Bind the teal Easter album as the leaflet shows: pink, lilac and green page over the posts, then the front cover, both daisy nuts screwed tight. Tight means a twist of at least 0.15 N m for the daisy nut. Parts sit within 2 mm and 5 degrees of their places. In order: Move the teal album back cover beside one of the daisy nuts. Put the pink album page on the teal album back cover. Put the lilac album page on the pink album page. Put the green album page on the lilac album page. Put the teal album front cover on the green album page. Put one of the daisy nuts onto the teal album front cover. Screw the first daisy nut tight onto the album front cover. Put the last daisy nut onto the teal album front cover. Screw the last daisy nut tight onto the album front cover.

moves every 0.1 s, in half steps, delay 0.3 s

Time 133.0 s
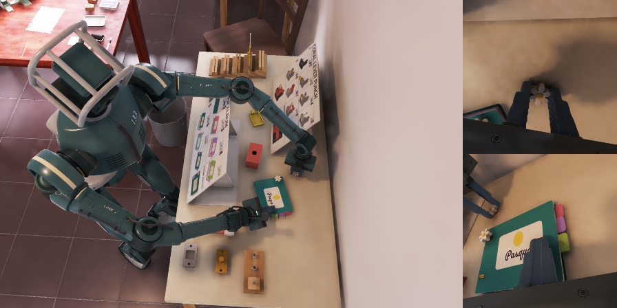C558 R544835395573553543528535411000e439776349 L569839436500600500594500465023e512759476

L494476499e502476508
L486450497
L461434491500496500500
L431438486500494500500
L410450480500490500500
L402468474501488502500
L400496470501484502500e493474523
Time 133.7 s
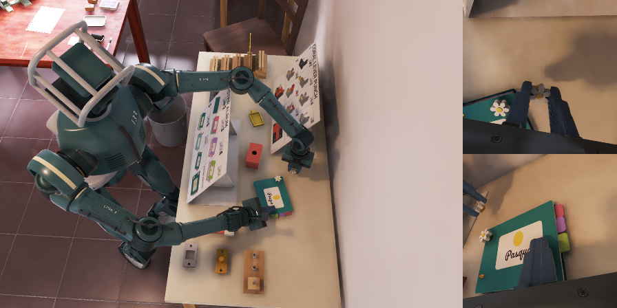C558 R544835395573553543528535411000e439776349 L564829435500600500594500467023e512751482

L403518468501480502500e496486509
L418530470498482501500e500498500
L439528477498486501500e501502494
L466518486
hold
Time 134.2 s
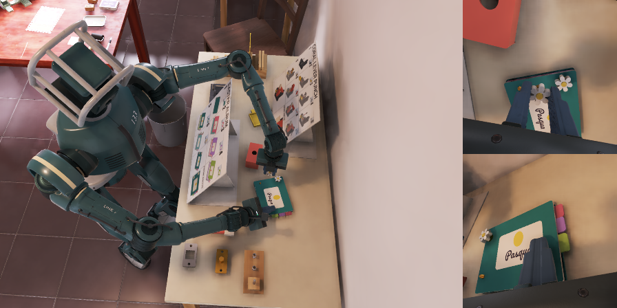C558 R544835395573553543528535411000e439776349 L538826428500600500598500480023e510742492

hold
hold
L502508496
L503516493
L504520491
L502520492
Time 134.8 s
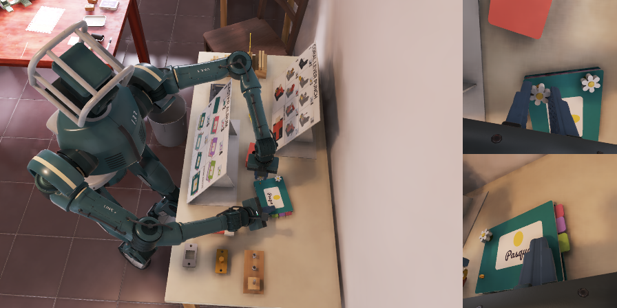C558 R544835395573553543528535411000e439776349 L532829426500600500599500484023e510743491

L501516494
L501512497
L502510499
L500510500
hold
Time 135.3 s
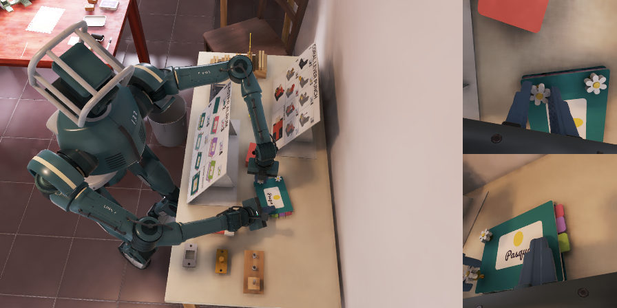C558 R544835395573553543528535411000e439776349 L532834424500600500599500484023e511745488

L500504500
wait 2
L500504500500544500500
L500504500500588500500e500502500
L500504500500608500500
L500504500500612500500
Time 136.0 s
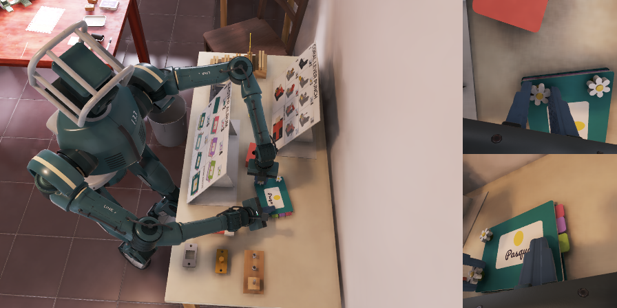C558 R544835395573553543528535411000e439776349 L532835424500600500599500484023e511746488

L500504500500612500500e501508502
L498504501500612500500
L498504501502612499500e500502500
L499504503502612499500
L499504503500612500500
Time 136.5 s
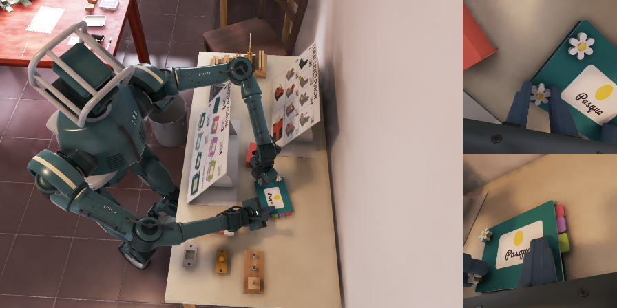C558 R544835395573553543528535411000e439776349 L533835424500600499550500413023e511747488

L499504503500612500500e500500500
L498504504502612499500
L499504506502612499500
L499504506503612501500
L500504504502614499500e500502500
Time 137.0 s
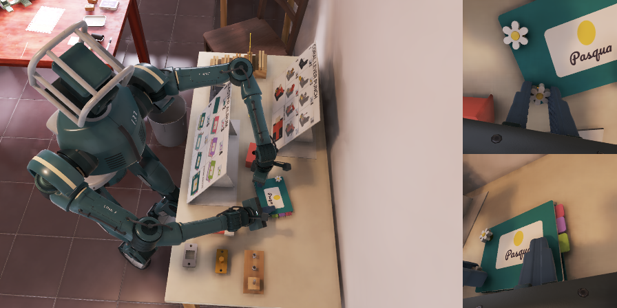C558 R544835395573553543528535411000e439776349 L533835424500600499454499411023e511748489

L500504504502612499500
L500504504502612499500
L501504506502612499500e501506502
L503504505502612499500
L503504505502612499500e500502500
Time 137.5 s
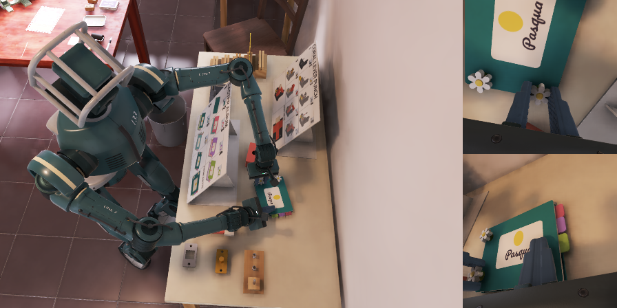C558 R544835395573553543528535411000e439776349 L532835424500600499400500491023e511749489

L502504503502612499500
L502504503502612499500e500502500
L504504502501612497500
L504504502499610498500e500500500
L504504502500610500500
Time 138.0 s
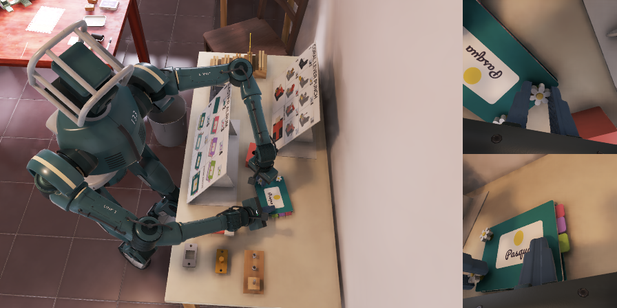C558 R544835395573553543528535411000e439776349 L532835424499600500447500585023e511750490

L503504501500612500500
L503506501499612498500e500502500
L503506501499612498500
L502506499500604500500
L502504499500566500500
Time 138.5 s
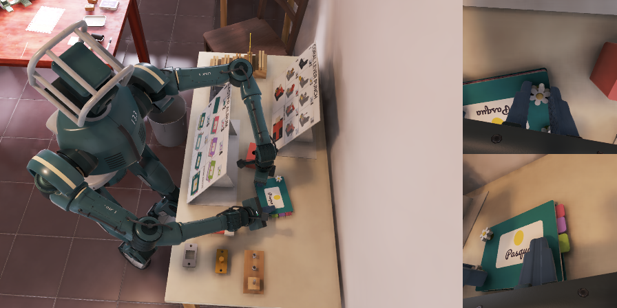C558 R544835395573553543528535411000e439776349 L532835424500600500533500595023e511751490

L502504499500528500500
hold
hold
L500500500
hold
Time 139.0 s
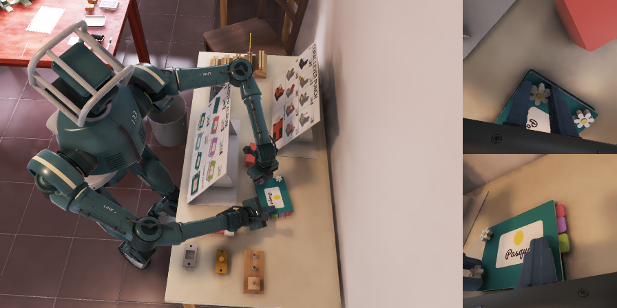C558 R544835395573553543528535411000e439776349 L532835424500600500586500552023e511751490

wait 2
L502502499500500500510
L502502499500500500509
L500500500
hold
L500500500500496500505
L502502499500462500500
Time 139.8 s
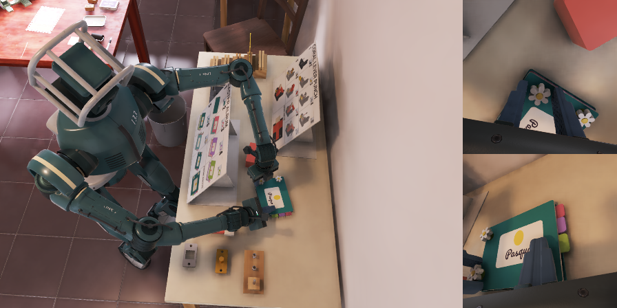C558 R544835395573553543528535411000e439776349 L533835424500600500586500551032e511751490

L502504499500418500500
L500504500500392500500e501500497
L500502500500386500500
L500500500500384500500e501496497
L501502502500384500500
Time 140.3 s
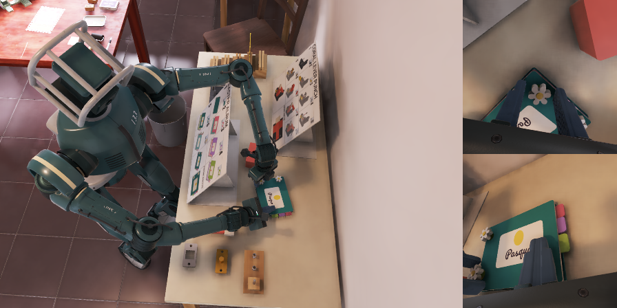C558 R544835395573553543528535411000e439776349 L533836424500600500561500580037e511752490

L502500499500386500500e499492498
L502500499500386500500
L501500497500384500500
L500500500500384500500e500496500
L500502500500384500500
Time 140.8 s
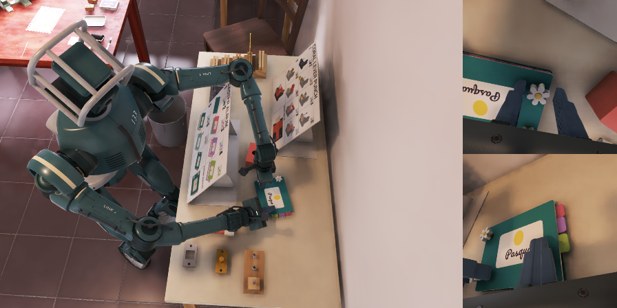C558 R544835395573553543528535411000e439776349 L533836424500600500462500593037e511751490

L500500500500384500500
L500502500500384500500e501500497
L501500502500384500500
L500500500500386500500e501496497
L500500500500386500500
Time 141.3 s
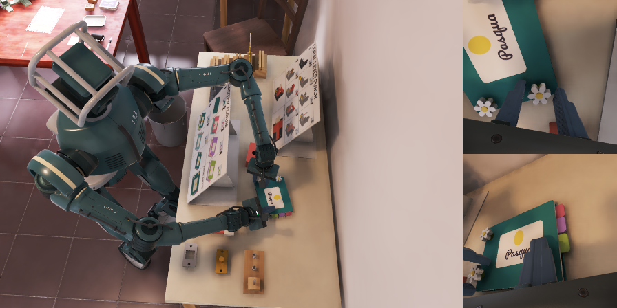C558 R544835395573553543528535411000e439776349 L533836424500600500401500513037e511750490

L500500500500384500500e501496494
L500502500500384500500
L502500499500386500500e499492498
L500502500498384501500
L500500500500384500500
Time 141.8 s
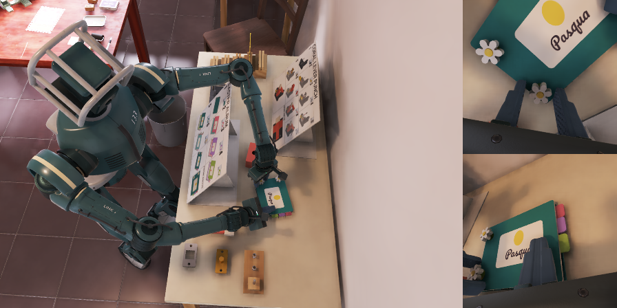C558 R544835395573553543528535411000e439776349 L532836424500600500438500421037e511749489

L500500500500384500500e501494497
L502500499500384500500
L502500499500386500500
L500502500500402500500e501498497
L500502500499424498500
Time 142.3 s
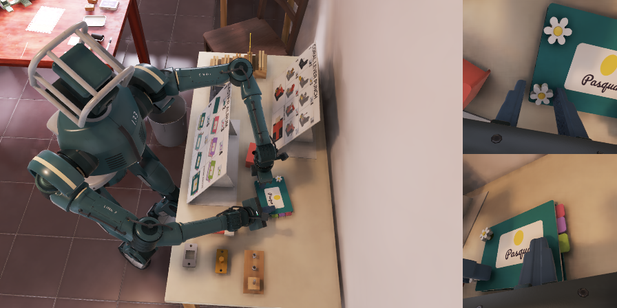C558 R544835395573553543528535411000e439776349 L532836424500600500527500404037e511749489

L500500500500454500500
L500500500500480500500
L502500499500496500500
L500500500500500500478
hold
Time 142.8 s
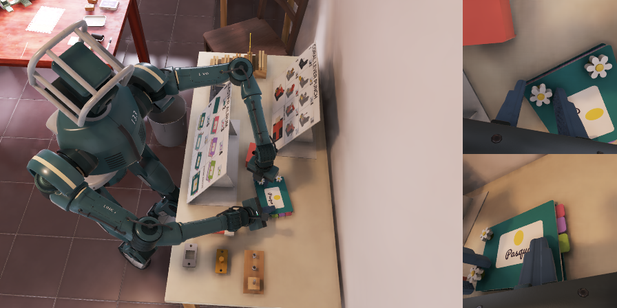C558 R544835395573553543528535411000e439776349 L532836424500600500587500450037e511748489

hold
hold
L500502500500504500500
L500502500500538500500
L500502500500580500500e500502500
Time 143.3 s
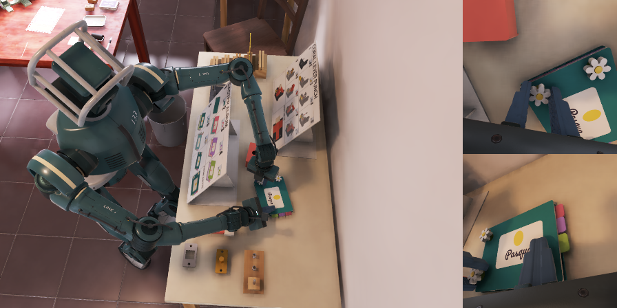C558 R544835395573553543528535411000e439776349 L533836424500600500588500452024e511748489

L500502500500604500500
L500502500500610500500e501500497
L500502500500612500500
L500502500500612500500
L499502503500610500500e499502503
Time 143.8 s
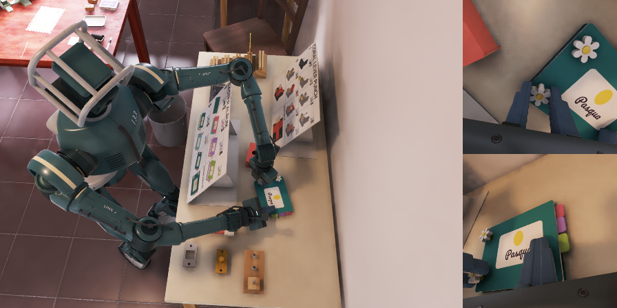C558 R544835395573553543528535411000e439776349 L533836424500600500548500412023e511748489

L499502503500610500500
L499502503500612500500
L499502503500612500500e499500503
L499502503502612499500
L500502504502612499500
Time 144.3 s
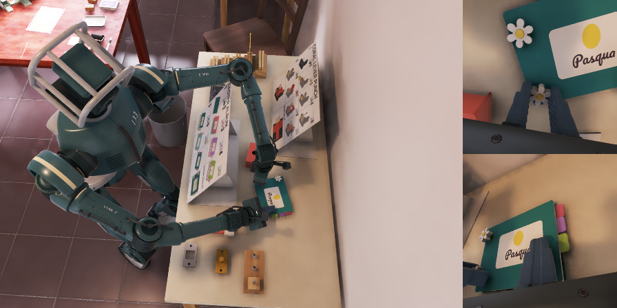C558 R544835395573553544528535411000e439776349 L533836424500600500460500408023e511749489

L502502503500612500500
L502502503502610499500e500500500
L502502503502610499500
L502502503500612500500
L502502503500612500500e499502503
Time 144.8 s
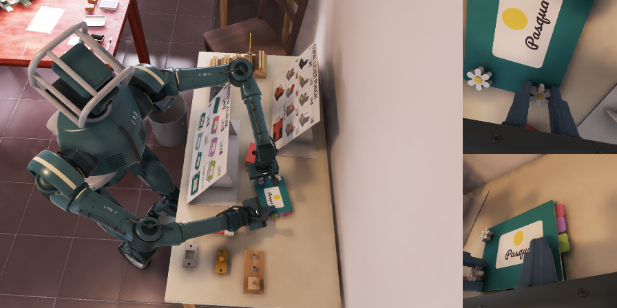C558 R544835396573553544528535411000e439776349 L532836424500600499401500485023e511750490

L502502503502612499500
L504502502502612499500
L504502502500612500500e500500500
L503502501500610500500
L501502502500610500500
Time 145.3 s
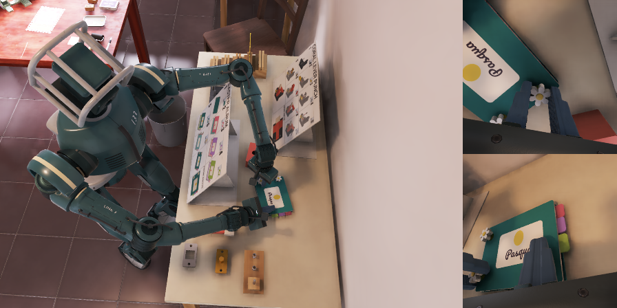C558 R544835396573553544528535411000e439776349 L532836424500600500434500575023e511751490

L500502500500612500500e499504503
L500502500500612500500
L502502499500612500500e500500500
L502502499500608500500
L501502497500574500500
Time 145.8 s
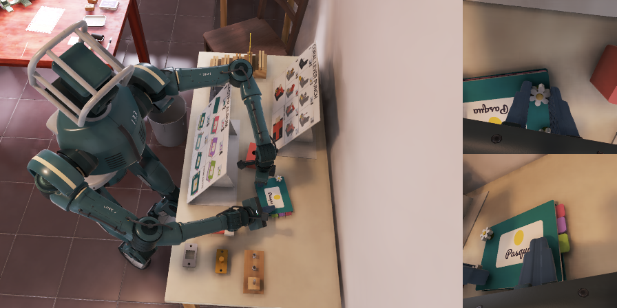C558 R544835396573553544528535411000e439776349 L533836424500600500538500593023e511752490

L499502498500532500500
L499502498500508500500
hold
L499502498500500500510
L499502498500500500509
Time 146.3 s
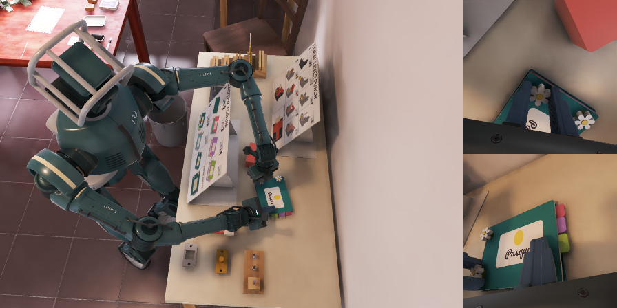C558 R544835395573553543528535411000e439776349 L533836424500600500586500552023e511752490

hold
hold
L502500499500496500504
L502500499500462500500e499494498
L502500499500418500500
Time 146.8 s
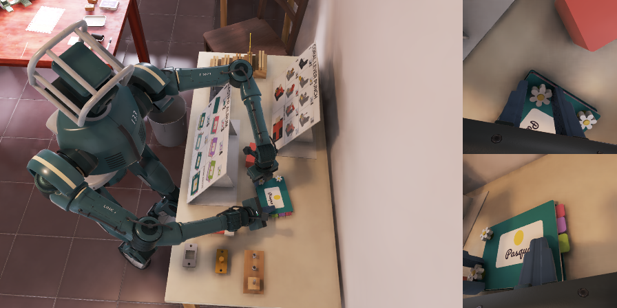C558 R544835395573553543528535411000e439776349 L532836424500600500586500551032e511752490

L501500502500392500500
L501500502500386500500e500498500
L500500500500386500500
L502500499499384498500e501494497
L500502500500384500500
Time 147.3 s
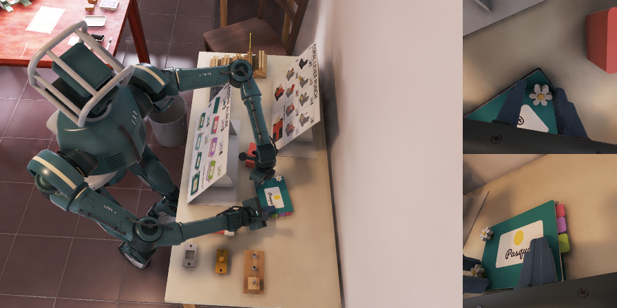C558 R544835395573553543528535411000e439776349 L532836424500600500543500590036e511752490

L500500500500384500500
L500500500500384500500e501498497
L502500499500384500500
L502500499500386500500e500492496
L500502500500386500500
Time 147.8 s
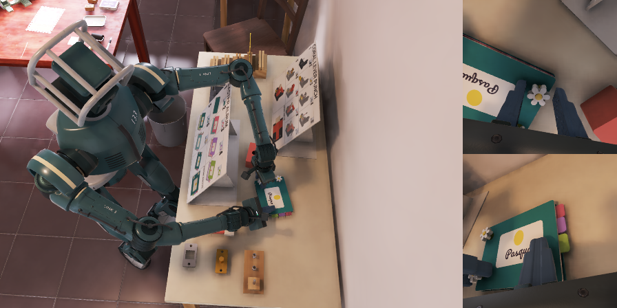C558 R544835395573553543528535411000e439776349 L532836424500600500443500582036e511751490

L500500500500386500500
L500500500500384500500e501494497
L500502500500384500500
L500500500500384500500
L500502500498384501500e500500500
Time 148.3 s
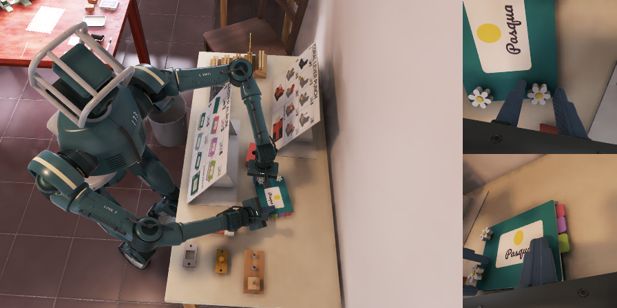C558 R544835395573553543528535411000e439776349 L533836424500600500400500504036e511750490

L502500499498386501500
L502500499500386500500e501496497
L500502500500384500500
L500502500500384500500e499492498
L500500500500384500500
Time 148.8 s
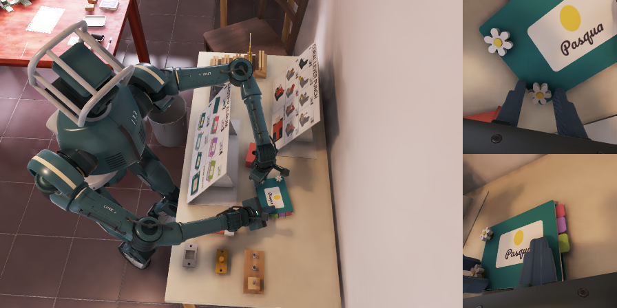C558 R544835395573553543528535411000e439776349 L533836424500600500447500415036e511750489

L502498499500384500500
L500498500500386500500e501494497
L500502500500402500500
L502502499500422500500
L500502500500454500500
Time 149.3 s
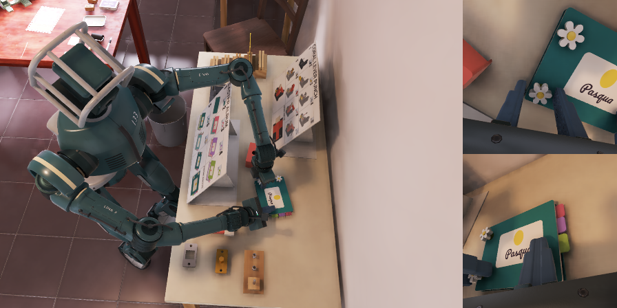C558 R544835395573553543528535411000e439776349 L533836424500600500547500412036e511749489

L500500500500482500500
hold
L500500500500500500478
hold
hold
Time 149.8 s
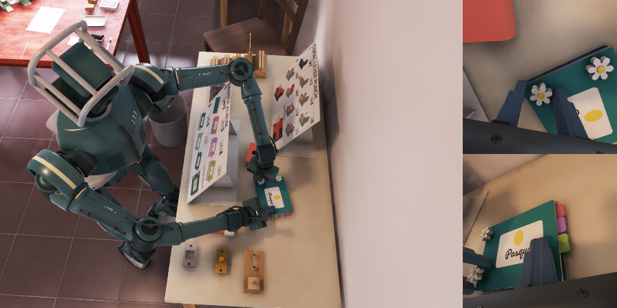C558 R544835395573553543528535411000e439776349 L532836424500600500587500451036e511748488

hold
L501502502500504500500
L501502502500536500500
L501502502500578500500e500500500
L501502502500604500500
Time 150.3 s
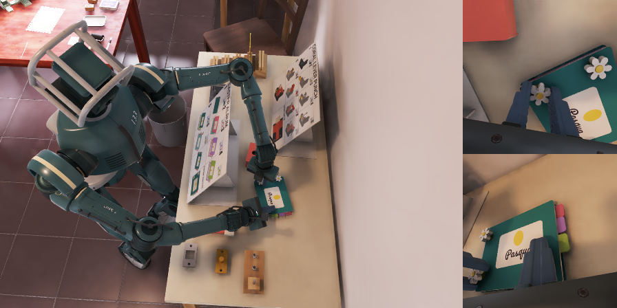C558 R544835395573553544528535411000e439776349 L532836424500600500587500451023e511748489

L500502500500610500500
L501502502500612500500e500500500
L501502502500612500500
L501502502500612500500
L501502502500612500500
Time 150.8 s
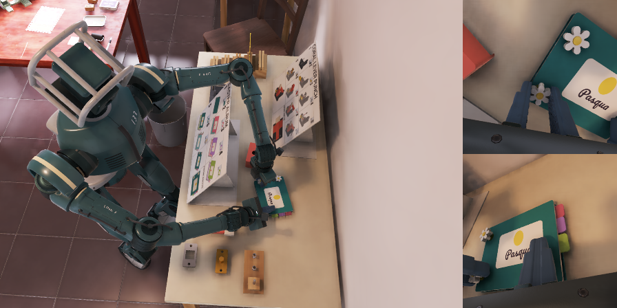C558 R544835395573553544528535411000e439776349 L532836424500600500539500408023e511749489

L501502502500612500500e499500503
L501502502500610500500
L501502502500612500500
L501502502502612499500e500502500
L501502502502612499500
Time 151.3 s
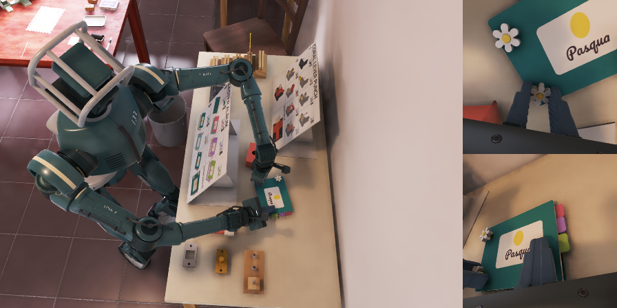C558 R544835395573553544528535411000e439776349 L532836424500600499442500418023e511750489

L501502502500610500500
L501502502500612500500e500502500
L501502502502612499500
L501502502502612499500
L501502502500612500500e500502500
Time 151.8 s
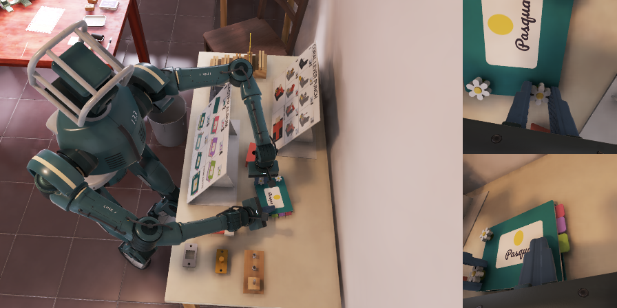C558 R544835396573553544528535411000e439776349 L532836424500600499401500515023e511751490

L501502502500612500500
L501502502500610500500
L501502502500610500500e500500500
L501502502500612500500
L500502500500612500500
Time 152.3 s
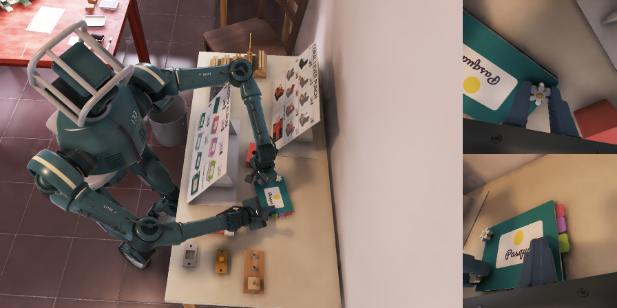C558 R544835396573553544528535411000e439776349 L532836424500600500451500587023e511751490

L500502500500612500500e498500501
L500502500500612500500
L500502500500608500500
L500502500500576500500
L500502500500534500500
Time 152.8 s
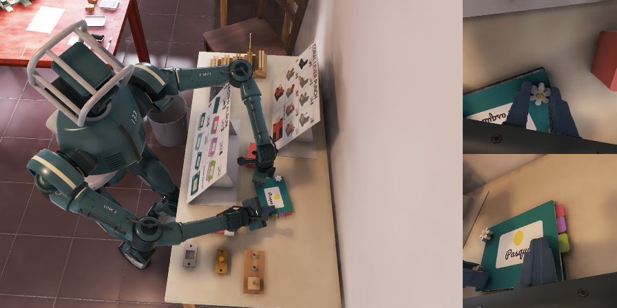C558 R544835396573553544528535411000e439776349 L532836424500600500556500583023e511752490

hold
hold
L500500500500498500510
L500500500500500500509
hold
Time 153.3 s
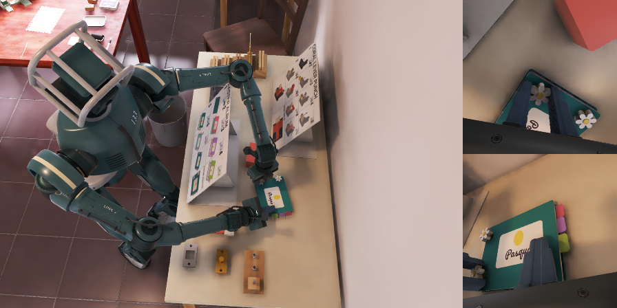C558 R544835396573553544528535411000e439776349 L532836424500600500586500551023e510752490

L502500499
L502500499500496500505e501494497
L502500499500462500500e499490498
L502500499500418500500
L500502500500392500500
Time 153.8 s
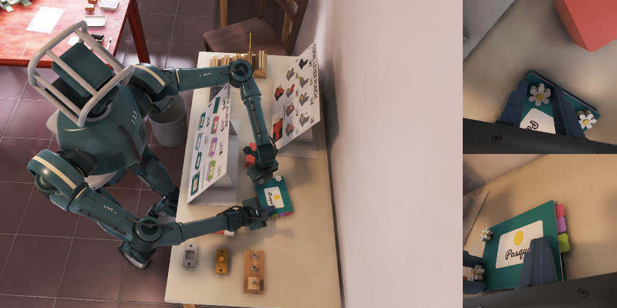C558 R544835396573553544528535411000e439776349 L532836424500600500586500551032e510752491

L500500500500384500500e500498500
L500502500500384500500
L502500499500384500500
L502502499500384500500e501498497
L502500499500386500500
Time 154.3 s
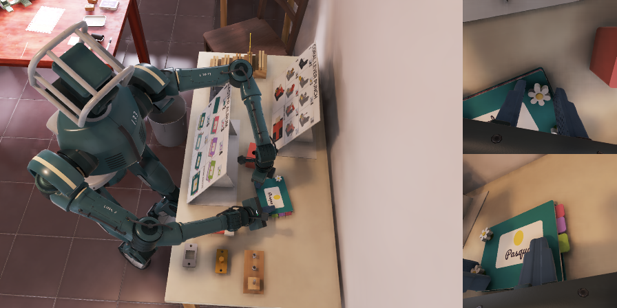C558 R544835395573553544528535411000e439776349 L532836424500600500533500594037e511752490

L500500500500386500500e501494497
L501502502500384500500
L500500500500384500500
Re502500499 L500500500500384500500e501496497
L500500500500384500500
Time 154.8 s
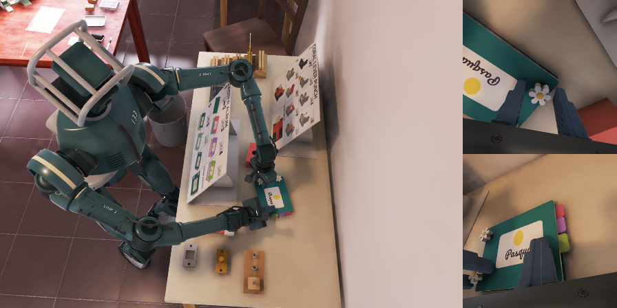C558 R544835395573553544528535411000e439776349 L532836424500600500436500577037e511751490

L502500499500384500500
L500500500500386500500e501498497
L500502500500386500500
L500502500500384500500e500490496
L500502500498384501500
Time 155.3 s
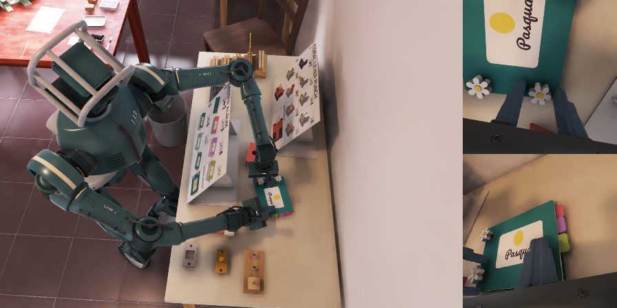C558 R544835395573553543528535411000e439776349 L533836424500600500402500482037e511751490

L502498499498386501500
L500498500500386500500e501494497
L500500500500384500500
L501502497500384500500
L500502500500384500500e501500497
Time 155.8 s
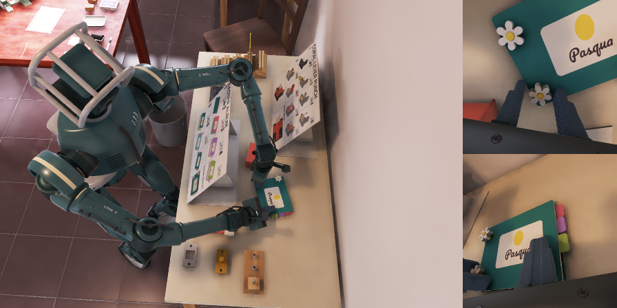C558 R544835395573553543528535411000e439776349 L533836424500600500475500403037e511749489

L500500500500386500500
L500500500498402501500e501496497
L501502502500422500500
L502500499500454500500
L502500499500482500500
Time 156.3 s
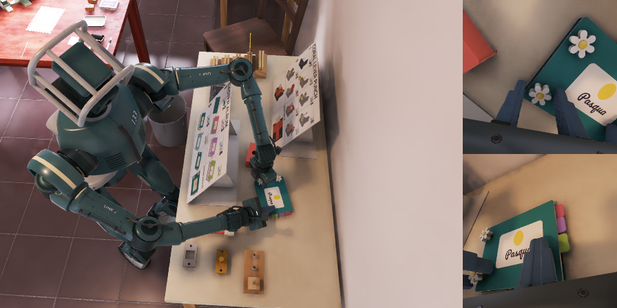C558 R544835395573553543528535411000e439776349 L532836424500600500563500423037e511749489

hold
L500502500500500500478
hold
hold
L500500500
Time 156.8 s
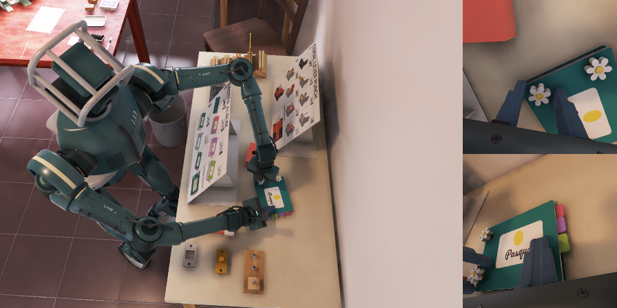C558 R544835395573553543528535411000e439776349 L533836424500600500587500452037e511748489

hold
hold
L500500500500502500500
L500500500500536500500
L500500500500580500500e500500500
